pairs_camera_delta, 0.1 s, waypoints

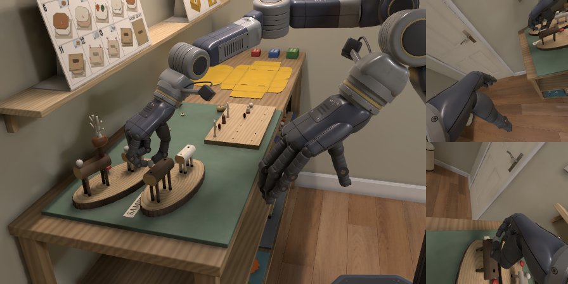R -137 51 884, -3 91 41, -79 23 -57, 2, tips 18 34 106, 19 58 108, 6 44 66, -10 41 59, -21 41 53. L 134 60 605, 4 89 46, 99 -9 9, 96, tips 15 12 123, 21 -106 124, 4 -106 125, -13 -107 122, -28 -104 102. Base. Camera 565, -3 -89 -45

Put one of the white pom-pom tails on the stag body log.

R: position x=+1 y=+5 z=+4 rotation rx=-0.2 ry=-0.1 rz=+0.2 grip=-2 thumb thumb_x=+0 thumb_y=+3 thumb_z=-1 index index_x=+0 index_y=-3 index_z=-2 middle middle_x=+0 middle_y=+0 middle_z=+0 ring ring_x=+1 ring_y=+0 ring_z=+1 little little_x=+1 little_y=-1 little_z=+0 | L: position x=+0 y=-1 z=+1 rotation rx=-0.1 ry=+0.0 rz=+0.0 | base forward=+0 left=+0 turn_left=+0.0
